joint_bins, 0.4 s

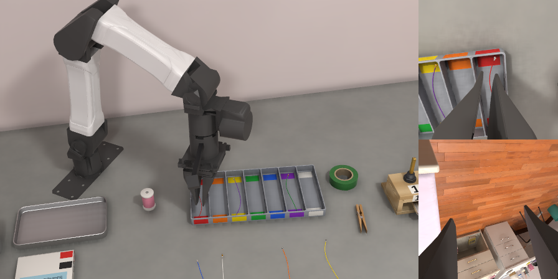R joints -9 -26 130 43 85 28, 316 -306 877, 55 0 -84, 49 81 32, 75. L joints -6 9 111 59 84 96, 375 271 816, 3 -10 -100, -98 -20 -1, 12. Camera 821 -449 1668, -39 67 -63, 89 46 -6

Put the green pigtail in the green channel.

128 128 128 128 128 128 255 114 159 68 155 130 145 42
